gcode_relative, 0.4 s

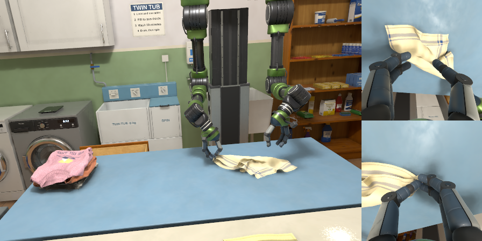R 346 -204 892, 5 5 -100, -46 -88 -7, 0, tips 0 -9 143, 12 1 146, -12 2 146. L 448 62 979, 0 -17 -98, 29 -94 17, 43, tips 0 31 146, 12 -30 147, -12 -30 147. Base. Camera 1482 -431 1458, -95 7 -31, 9 99 -6

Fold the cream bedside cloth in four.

T1 G91 G1 X0.0 Y0.0 Z0.0 A0.0 B0.0 C0.0 S0.3
T2 G91 G1 X11.2 Y-43.4 Z-32.3 A5.3 B0.4 C0.0 S43.3
